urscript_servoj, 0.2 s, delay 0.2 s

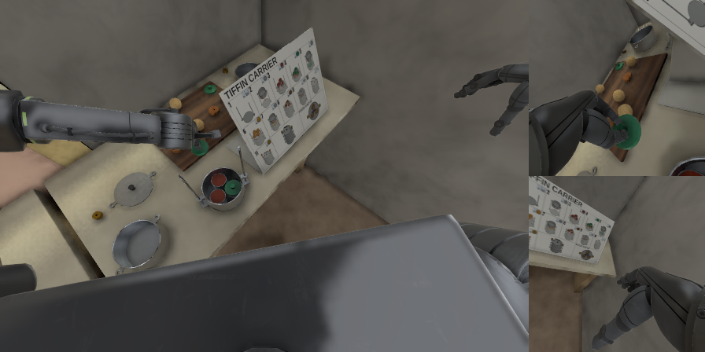R joints -66 63 94 126 91 -81 9, 322 -467 336, 0 0 -100, 100 0 0, 81, tips 13 -11 103, 18 89 104, 3 90 105, -11 90 102, -24 88 86. L joints 98 36 -123 117 41 -68 107, 501 125 129, 1 1 -100, -99 -14 -1, 2, tips 13 -29 104, 13 -50 105, 5 -38 53, -8 -35 47, -18 -35 43. Torso joints 762. Base. Camera 115 -12 612, 45 -8 -89, -17 -98 0
servoj([-1.1469, 1.0969, 1.6448, 2.2051, 1.5803, -1.4122, 0.1638]) # right
rq_move(0) # right
set_thumb([0.013, -0.011, 0.103]) # right
set_index([0.018, 0.089, 0.104]) # right
set_middle([0.003, 0.090, 0.105]) # right
set_ring([-0.011, 0.090, 0.102]) # right
set_little([-0.024, 0.088, 0.086]) # right
servoj([1.7155, 0.6301, -2.1465, 2.0475, 0.7241, -1.1864, 1.8748]) # left
rq_move(248) # left
set_thumb([0.013, -0.029, 0.104]) # left
set_index([0.013, -0.050, 0.105]) # left
set_middle([0.005, -0.038, 0.053]) # left
set_ring([-0.008, -0.035, 0.047]) # left
set_little([-0.018, -0.035, 0.043]) # left
set_torso([0.762])
set_base([0.000, 0.000, 0.0000])

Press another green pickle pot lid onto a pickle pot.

servoj([-1.1482, 1.0946, 1.6405, 2.2074, 1.5771, -1.4072, 0.1637]) # right
servoj([1.6430, 0.5002, -2.2051, 2.2433, 0.6126, -1.3796, 2.1586]) # left
rq_move(255) # left
set_thumb([0.014, -0.040, 0.100]) # left
set_index([0.015, -0.039, 0.101]) # left
set_middle([0.005, -0.037, 0.054]) # left
set_torso([0.763])
